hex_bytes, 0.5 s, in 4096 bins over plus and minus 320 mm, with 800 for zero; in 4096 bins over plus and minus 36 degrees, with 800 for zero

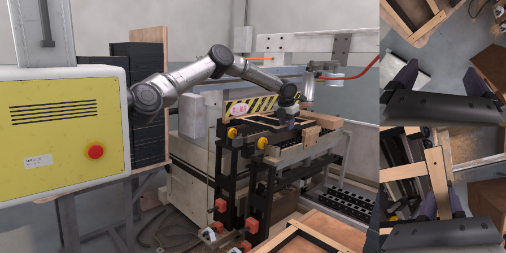R 440 307 1105, 21 96 17, 60 1 -80, 28. L -514 277 978, 11 99 7, 97 -9 -22, 94. Base. Camera 1191, 0 28 96, 100 -1 0

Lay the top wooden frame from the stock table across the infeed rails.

84A7A58C480F7F780DFFF800800800800800800000800800800
